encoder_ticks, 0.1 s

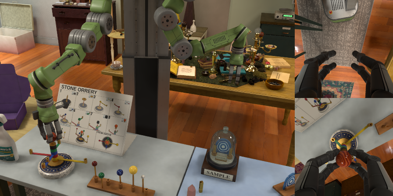R joints 15 16 48 21 32 -103 -27, 578 -331 156, 1 0 -100, 72 69 0, 19, tips 20 -17 144, 18 18 144, -18 16 144, -18 -16 144. L joints 102 -35 53 92 126 140 14, 21 480 194, 0 0 -100, -98 18 0, 40, tips 18 28 147, 18 -28 147, -18 -28 147, -18 28 146. Torso joints 805. Base. Camera 1533 123 847, -88 -6 -46, -7 100 0
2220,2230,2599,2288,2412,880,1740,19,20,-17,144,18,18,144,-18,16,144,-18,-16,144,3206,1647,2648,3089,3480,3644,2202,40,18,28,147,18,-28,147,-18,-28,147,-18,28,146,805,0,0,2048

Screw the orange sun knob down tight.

2219,2238,2585,2277,2407,898,1784,4,18,9,130,18,-22,120,-18,-23,119,-18,22,120,3202,1645,2649,3092,3478,3646,2204,40,18,28,147,18,-28,146,-18,-28,146,-18,28,146,805,0,0,2048
